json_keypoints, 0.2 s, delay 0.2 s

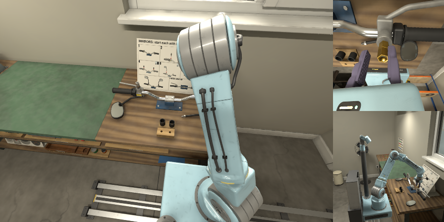R 529 52 156, 0 0 -100, 26 -97 0, 35. Base. Camera 12 193 647, 58 7 -81, 12 -99 0
{"arm": {"points": [528.9, 51.8, 276.4, 522.3, 78.7, 156.5, 536.6, 26.0, 156.3]}, "base": [0.0, 0.0, 0.000]}

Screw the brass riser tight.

{"arm": {"points": [539.2, 49.4, 275.9, 519.2, 68.6, 156.0, 560.8, 33.3, 155.8]}, "base": [0.0, 0.1, 0.000]}
